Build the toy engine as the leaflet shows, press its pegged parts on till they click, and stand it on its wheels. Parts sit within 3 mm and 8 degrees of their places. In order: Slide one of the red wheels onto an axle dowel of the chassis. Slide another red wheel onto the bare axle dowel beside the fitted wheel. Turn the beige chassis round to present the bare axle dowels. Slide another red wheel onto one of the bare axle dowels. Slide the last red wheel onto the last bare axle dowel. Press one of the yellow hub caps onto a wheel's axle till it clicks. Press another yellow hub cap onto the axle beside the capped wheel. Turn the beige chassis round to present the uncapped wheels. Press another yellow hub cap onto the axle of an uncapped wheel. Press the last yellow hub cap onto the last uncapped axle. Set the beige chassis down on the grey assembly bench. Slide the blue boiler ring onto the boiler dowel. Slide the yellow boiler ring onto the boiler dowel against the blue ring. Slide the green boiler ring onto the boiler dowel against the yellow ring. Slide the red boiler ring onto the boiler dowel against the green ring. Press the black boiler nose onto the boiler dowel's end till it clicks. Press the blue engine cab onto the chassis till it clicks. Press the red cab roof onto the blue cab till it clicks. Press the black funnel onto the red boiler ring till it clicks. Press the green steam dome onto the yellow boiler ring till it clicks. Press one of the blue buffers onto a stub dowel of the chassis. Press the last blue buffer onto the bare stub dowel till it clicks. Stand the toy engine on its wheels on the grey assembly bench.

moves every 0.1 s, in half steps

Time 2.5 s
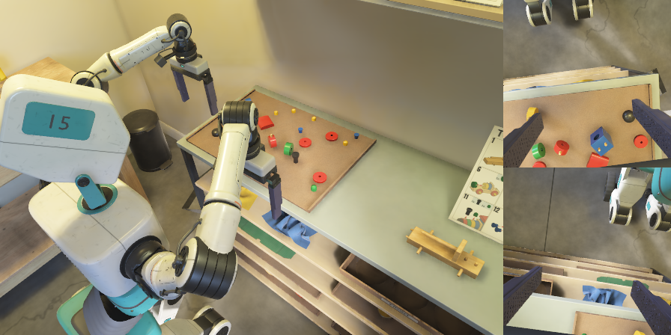C545 R480683398500600500425500566128e465636327 L437680502500600500425500566128e369637477

hold
L494508497
L485522491e468494519
L468542483e442496538
L451564475e420494544
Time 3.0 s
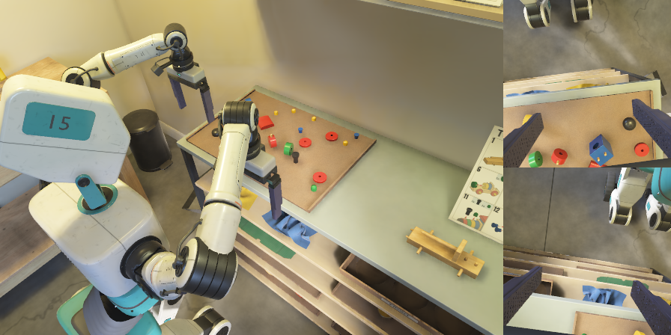C545 R480683398500600500425500566128e465636327 L432688499500600500425500566128e362636481

L440576468
L436584462e420508542
L434588462
L434588464
L434588462
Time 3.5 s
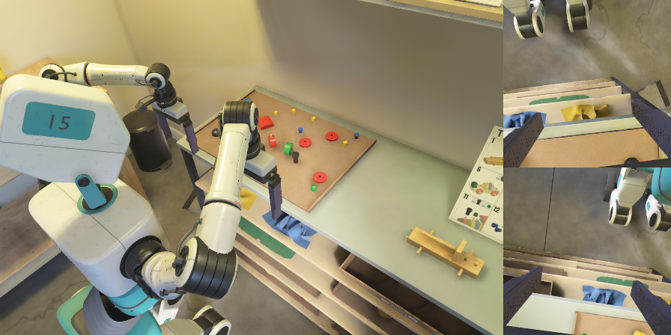C545 R480683398500600500425499566128e465636327 L414711489501600501425500566128e340637491

L434588462e449526531
L434586464e457530530
L438582466
L451566471
L466544481
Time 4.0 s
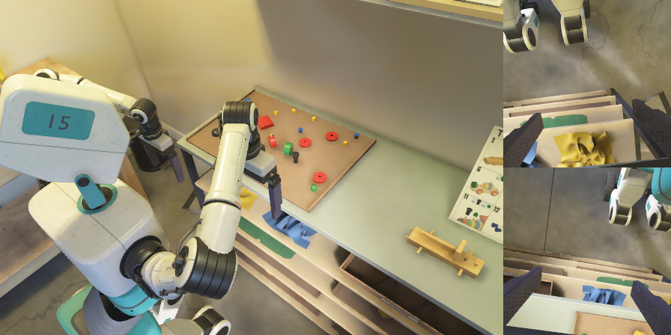C545 R480683397500600500425500566128e465636326 L398733480501600500425500566128e329644498

L481524490
hold
L498500498
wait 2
R500496500 L500496500
R500484500e500486500 L500486500e502482496
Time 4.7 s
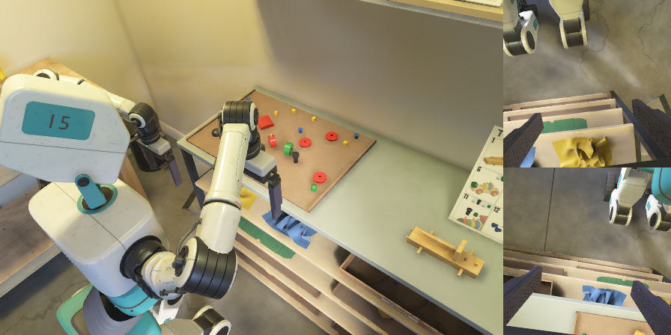C545 R480683397500600500425500566128e465636327 L397734479500600500425500566128e327644498

R500470500e500468500 L500470500e502464496
R500458500e500458500 L500458500e500458498
R500450500e498456502 L500450500e498458498
R500452500e498458502 L500450502e498458498
R500458500e500460500 L500458502e500460500
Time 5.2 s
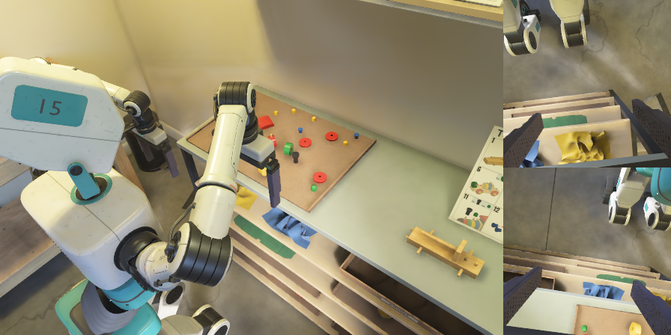C545 R480671397500600500425500566128e465625327 L397722479500600500425500566128e327633497

R500462500e502460500 L500462500e500462502
R500462500e500460500 L500460500e500460500
R500460500e500460500 L500460500e500460500
R500462500e500460500 L500462500e502460500
R500462500e500460500 L500462500e502460500
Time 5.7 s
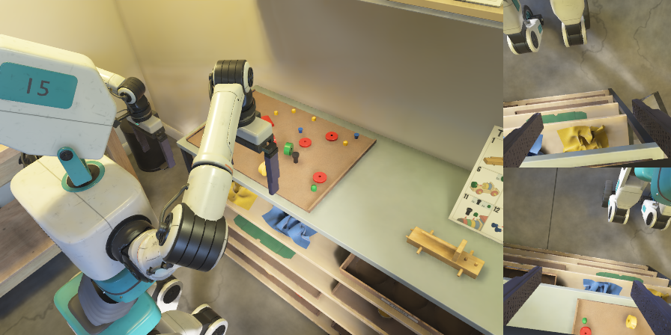C545 R480660397500600500425500566128e465614327 L397711479500600500425500566128e327622497

R500464500e502462498 L500464500e502460500
R500474500e504464496 L500474500e504462502
R500488500 L500488500
hold
hold
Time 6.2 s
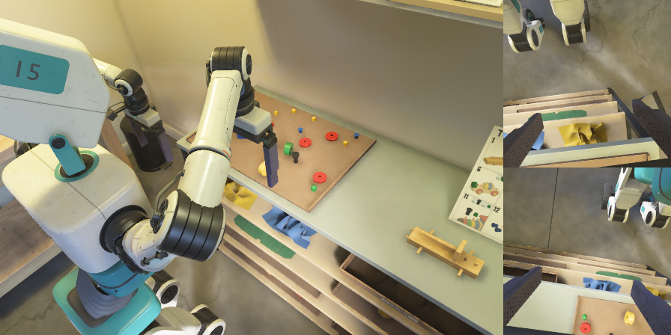C545 R480654397500600500425500566128e465607326 L397706479500600500425500566128e328615498

hold
hold
hold
B500500497
B500500490
B500500482
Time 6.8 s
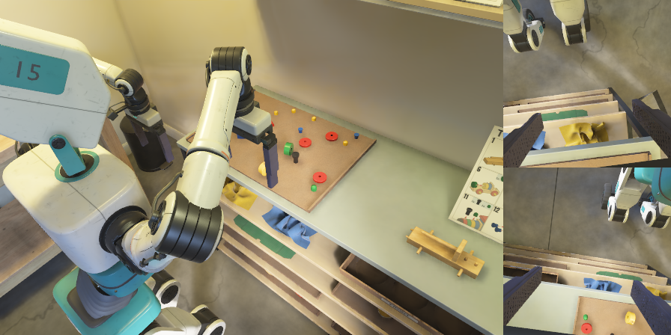C545 R480654396500600500426500567128e464607325 L398705479500600500426500567128e329615498

B500500474
L502500498 B500500467
R500500498 B500500459
B500500452
B500500446
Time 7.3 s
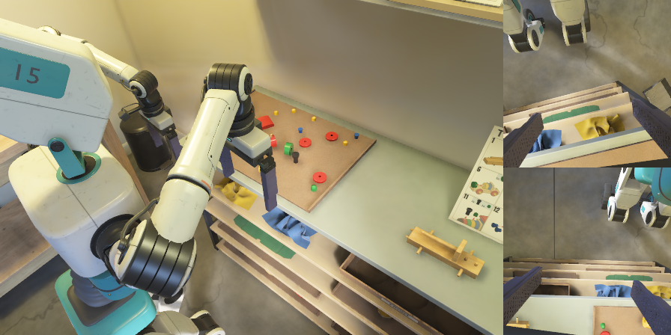C545 R480654380500600500436500577128e454607313 L410706474500600500436500577128e345615503

B500500441
B500500435
B500500431
R500500498 B500500427
B500500424
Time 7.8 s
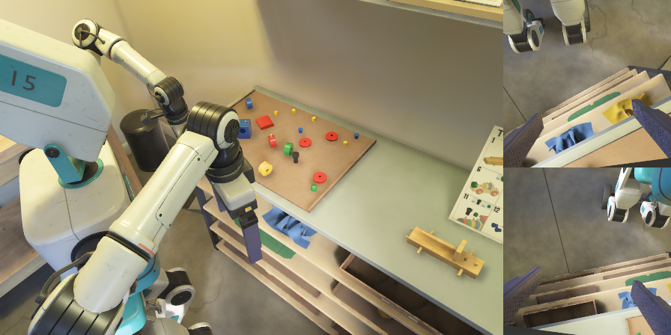C545 R474654353500600501457499590128e432607293 L431706461500600500458500591128e375615506

B500500422
B500500421
L502500500 B500500420
B500500420
B500500421
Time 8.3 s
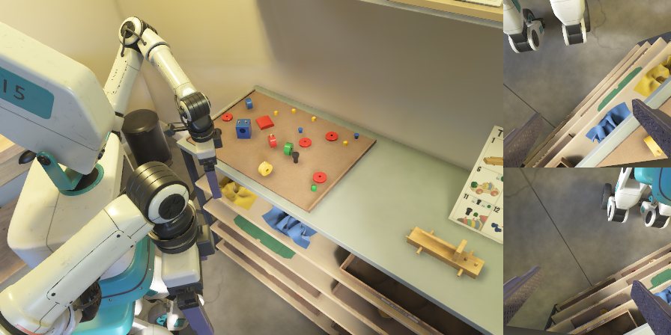C545 R458654322500600501487499599128e400607279 L450706439500600500488500599128e411615498

B500500422
B500500425
B500500429
B500500433
B500500438
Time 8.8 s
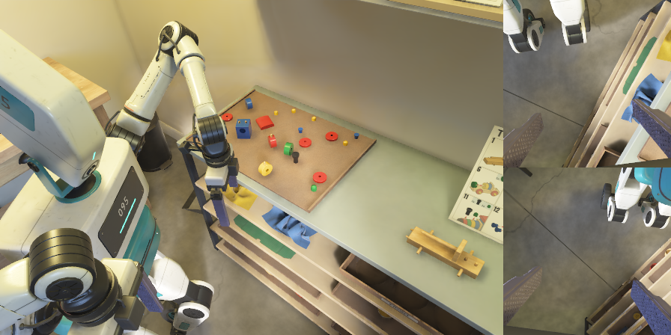C545 R436654300500600501516499599128e368607275 L461706414500600500516500599128e440615482

B500500443
B500500449
L498500502 B500500456
B500500463
R502500502 B500500470
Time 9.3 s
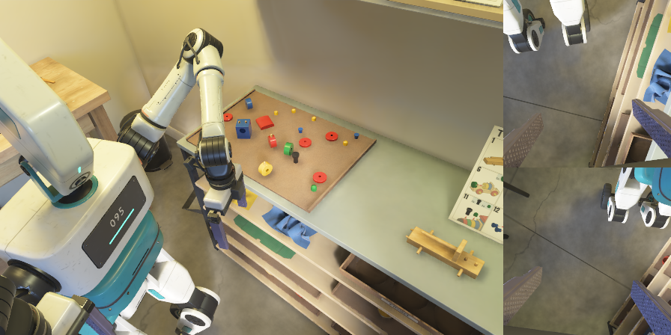C545 R418654290500600500534499594128e346607278 L464706397500600500535500594128e457615468

B500500478
B500500486
L500500502
B504500503
B512500514
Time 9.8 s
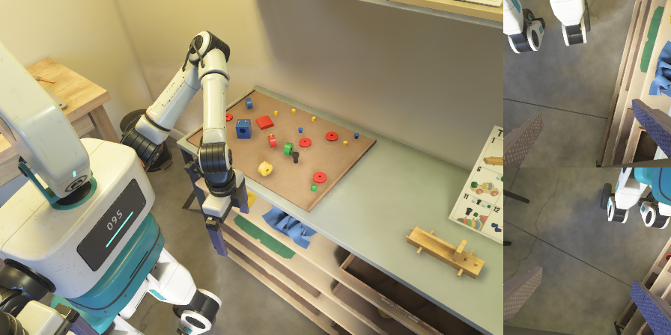C545 R414654288500600500538500592128e342607279 L464705393500600500539500592128e460615464

R504500500 B522501527
B531501538
R506500501 B539501548
L502500502 B546502557
B552503564
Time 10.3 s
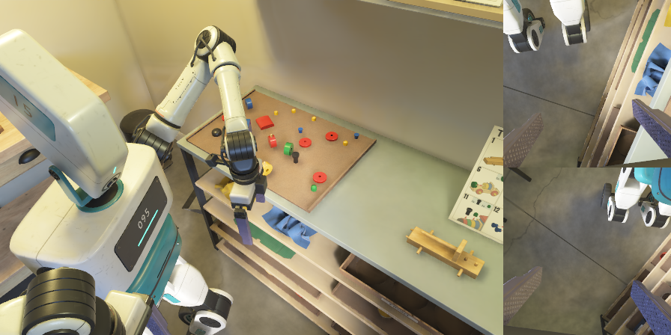C545 R447654290500600500523500597128e378607270 L480705402501600500523500597128e464615472

B557504569
B560504573
B561504575
R500500502 B561504574
R500500502 B559504572
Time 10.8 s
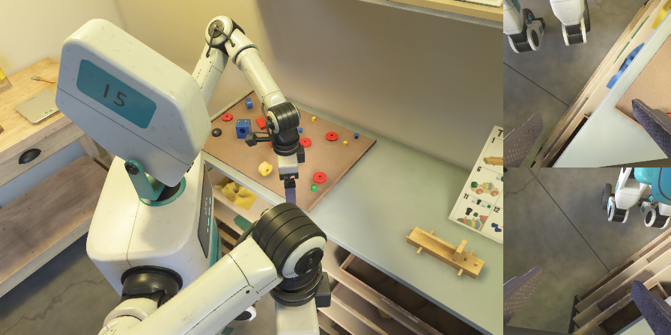C545 R505654307500600500495500600128e443607269 L505705424500600500495500600128e470615487

B555504568
L498500500 B550504563
B545503555
B537502546
R498500498 B529501536
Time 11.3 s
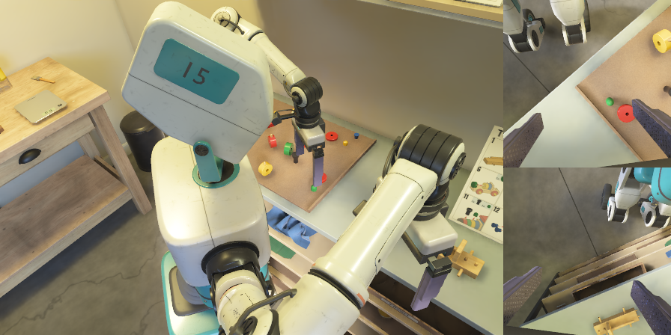C545 R546654333499600500472500596128e495607281 L519706446500600500472500596128e471615499

L498498498 B520500524
B510500512
R498500496
R496498496 L498498498
hold
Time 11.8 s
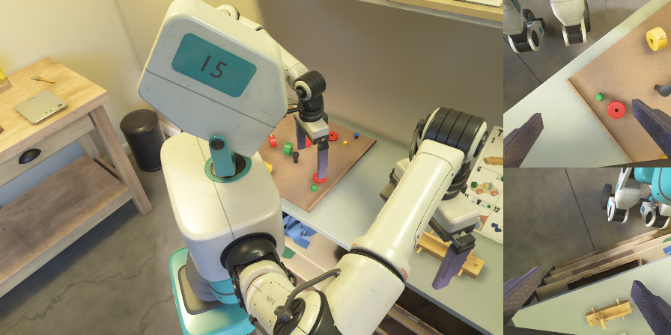C545 R553654339500600500468500595128e505607285 L521705451500600500468500595128e470615502

hold
hold
hold
hold
hold
R502500496502502500500
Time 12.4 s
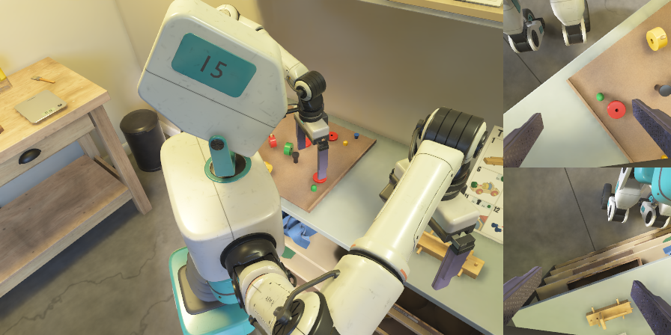C545 R553654339500600500468500595128e504607285 L521705451500600500468500595128e471615502

R505502487504502498500
R506502477506504497500
R507504471508506497500e485520473
R511508465512506497500e481524470
R512512461514506497500e482536462
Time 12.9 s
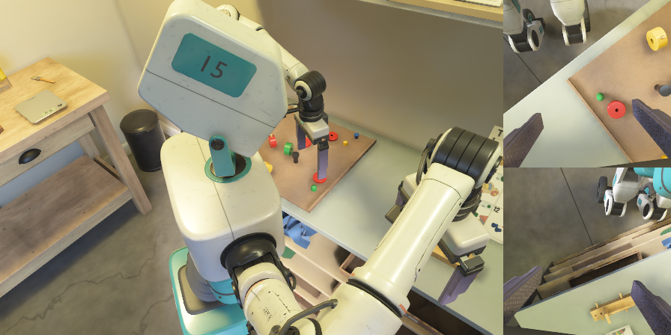C545 R555655332502600508472493596128e502612278 L521705451500600500468500595128e471615502

R514518456516508496500e486546457
R514526456516508496500e487556453
R514532460518504496500e489562455
R517538466520502498500e494570456
R518546476522500498500e502578460
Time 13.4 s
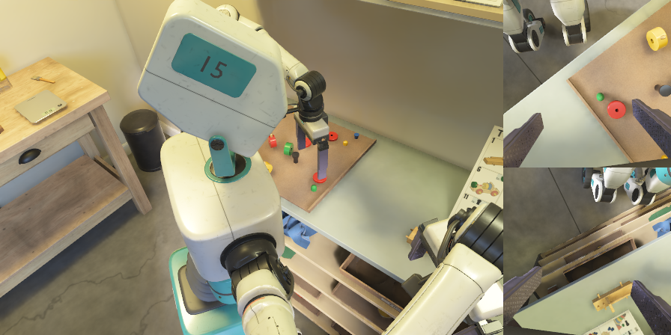C545 R559663321506597525476477594128e499629265 L521705451500600500468500595128e470615502

R521554490522496498500e512586465
R523558506520490498500
R524560522520486498500e535588484
R524558542518482496500e544586494
R522556560516478496500e559582504
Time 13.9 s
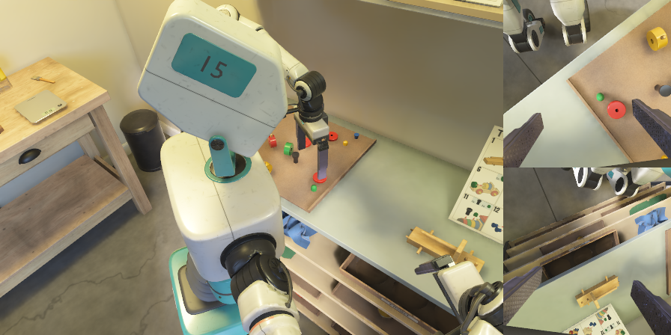C545 R565679325504589545466458584128e507654259 L521705451500600500468500595128e470615502

R524554574512478499500e568578517
R524552580508482503500e575566529 Le502498500
R522554580503492510500e576548537
R520552576495500515500e575532543
R515554573488504517500e571522547
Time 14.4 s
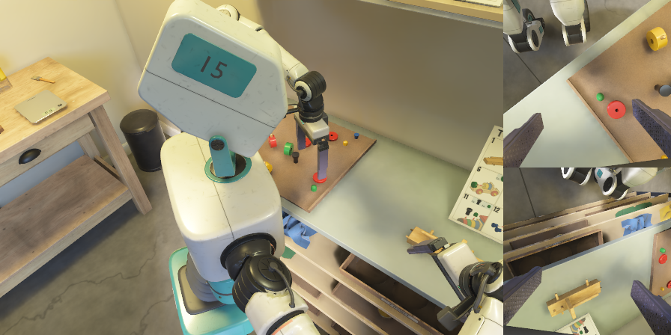C545 R571694347492586550459452577128e527670268 L521705451500600500468500595128e470615502

R513550569483504514500e570512553
R509546567481502510500e566502558
R508540563479504506500e558492554
R508534556476504502500e554482557
R507530548476502498500e548480557
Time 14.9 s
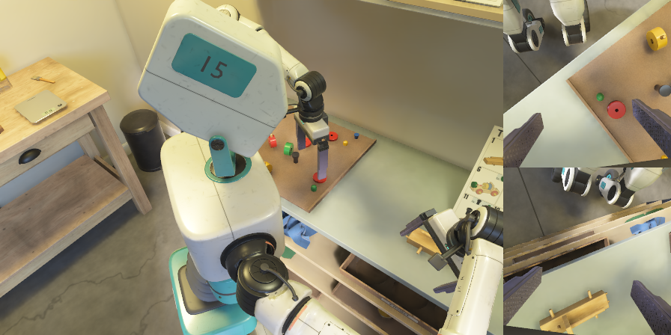C545 R574706365485594532465465587128e545670285 L521705451500600500468500595128e471615502

R508526539475504494500e539476552
R509522531477504490500e533470547
R511518525477504490500e527470546 Le498504502
R512512519479504490500e522470542
R512508515483502490500e518476536
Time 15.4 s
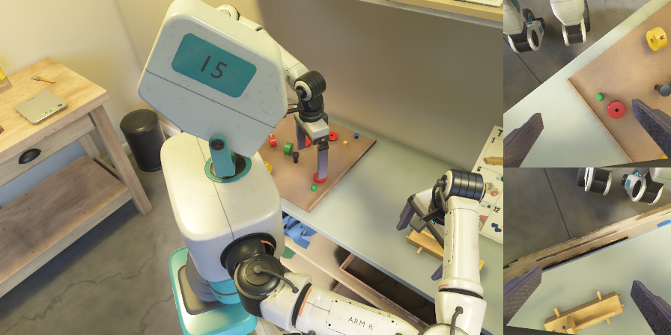C545 R576712373493599510467489594128e554662299 L521705451500600500468500595128e471615502

R511506511487502491500e513478531
R509504507489502493500e508480521
R506502503491502495500e506488516
R504500502496502496500
hold
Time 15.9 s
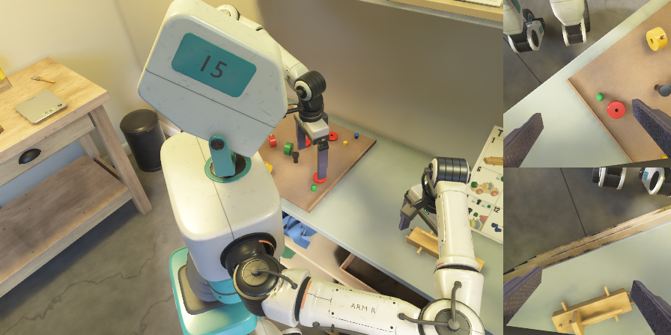C545 R579713375500600500468500595128e557658304 L521705451500600500468500595128e471615502

hold
R507502505500506500460 L505512512500496500460e503516512
R515504511500516500460 L511526527500492500460e507536527
R528508517500530500460 L519546548500484500460e508558539
R538508522500542500500 L527562564500478500500e507570546
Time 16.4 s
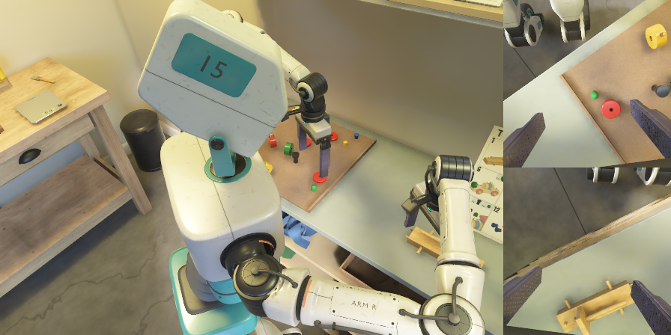C545 R582714377500600500481500598128e558658307 L524711457500600500462500592112e472623507

R543510526500546498500 L529570571500476500460e502572542
R545510526500548498473 L527568568500476500474e498570536
R545510526502550498500 L519552552502482500500e496550524
R545510528502548498500 L513532533502490498500
R545510526500548500500 L508512515502494498500
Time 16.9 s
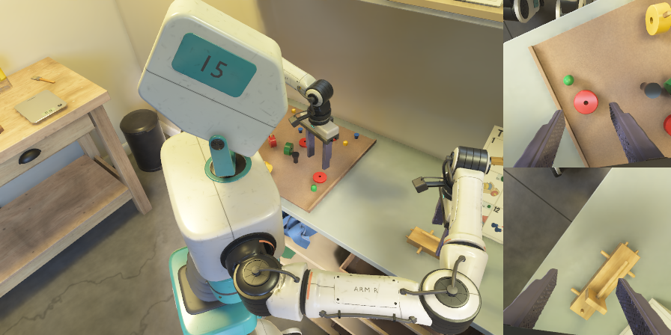C545 R594716385500600500527500596085e561658318 L530727472500600500445500584064e472638515

R545510526500548500500
R545510526500548498500 L500500500
R541508524500544498500
R530506517502532498500
R519504510502520498500
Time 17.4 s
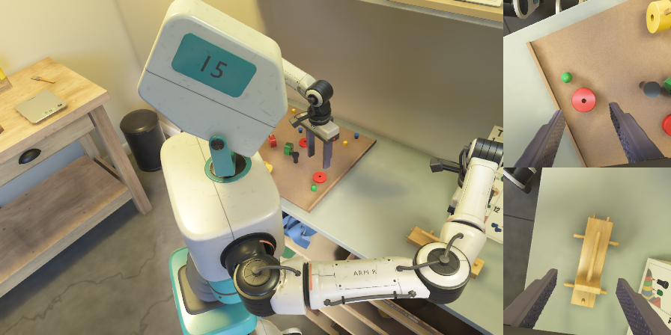C545 R605719392500600500564500577085e562659330 L530727473500600500444500583064e472638516

R511500505500510498500
hold
hold
hold
R500510500 L502506498
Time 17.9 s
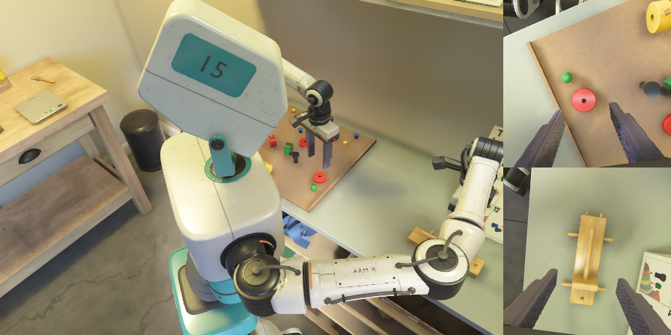C545 R607719392500600500568500574085e562659332 L530727473500600500445500583064e472638515

R500524500 L502514498
R502544500 L502522498e508518503
R502560500 L502530498e509530507
R500568500 L502536498
R500572500502500500500 L502540498498500500500
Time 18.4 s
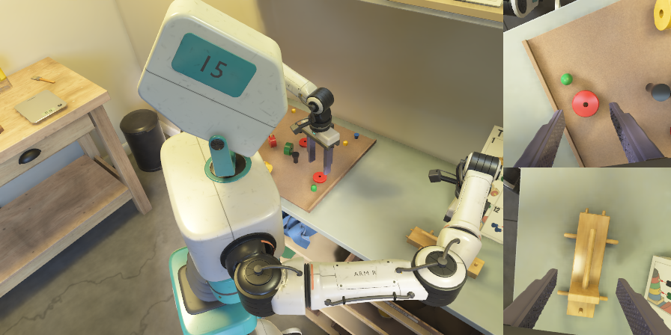C545 R607732392500600500567500574085e562665331 L530734472500600500444500583064e474643516

R500570500 L504542498
R500564500 L502544498
R502548500 L502540498
R500534500 L500534500
R500520500 L500524500
